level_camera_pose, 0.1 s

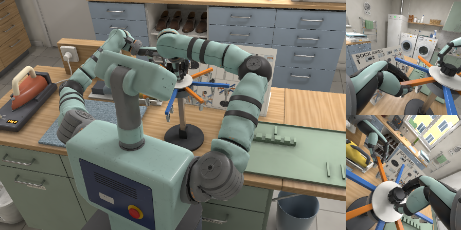R -15 670 1039, -2 100 -1, 46 1 89, 27, tips 12 21 104, 18 65 105, 5 56 103. L -93 705 1163, 43 59 -68, -84 -1 -54, 9, tips 13 -27 105, 18 -49 105, 4 -49 105. Base. Camera 1879, -4 64 77, 100 7 0
R496667510498600499546501589027t500500500i500500500m500500500 L477676541543559432416499446009t500500500i500500500m500500500 B500500500

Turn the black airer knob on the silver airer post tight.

R496667510498600499534502594033t501495500i500503500m500505500 L477676541543559432416499446000t501497499i500501500m500501499
